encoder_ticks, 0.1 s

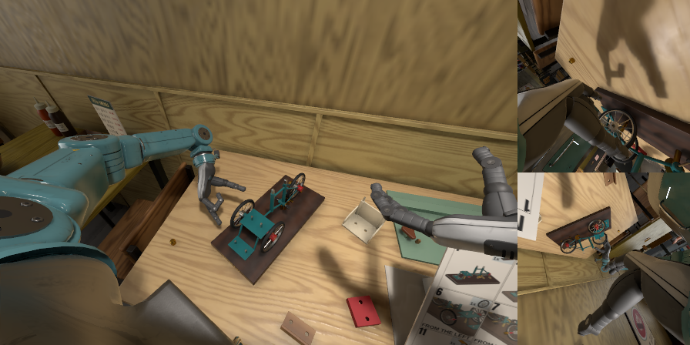R joints 96 53 -82 136 67 -31 -91, 448 -18 369, 80 60 -3, -50 64 -59, 96, tips 15 -16 121, 21 110 122, 4 110 123. L joints 54 59 -65 62 123 -101 132, 401 340 70, 10 -93 -34, 87 -8 48, 72, tips 15 12 123, 16 -106 124, 6 -43 75. Torso joints 285. Base. Head 36 45. Camera 143 48 583, 57 42 -70, 59 -81 0
3144,2653,1116,3592,2815,1698,1014,96,15,-16,121,21,110,122,4,110,123,2666,2718,1310,2759,3449,900,3545,72,15,12,123,16,-106,124,6,-43,75,285,0,0,2048,2458,2558

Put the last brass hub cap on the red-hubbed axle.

3144,2653,1116,3592,2816,1698,1013,95,15,-16,121,21,110,122,4,110,123,2689,2706,1298,2746,3424,865,3555,52,15,-4,125,16,-90,126,6,-44,75,285,0,0,2048,2458,2558
